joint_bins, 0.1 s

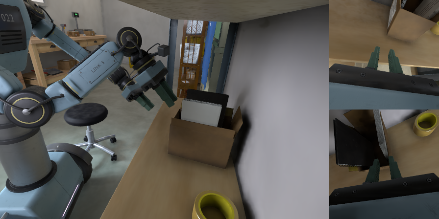R joints 43 -5 -20 86 -12 -94 -139, 620 -131 836, 63 -16 -76, -37 -92 -11, 24. L joints 39 29 -61 99 13 -50 -131, 550 58 722, 74 -36 -57, -37 -92 9, 23. Torso joints 158. Camera 560 -609 1041, 8 89 -44, 100 -6 6

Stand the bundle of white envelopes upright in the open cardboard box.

119 126 126 143 122 120 127 55 128 128 128 128 128 128 128 53 128
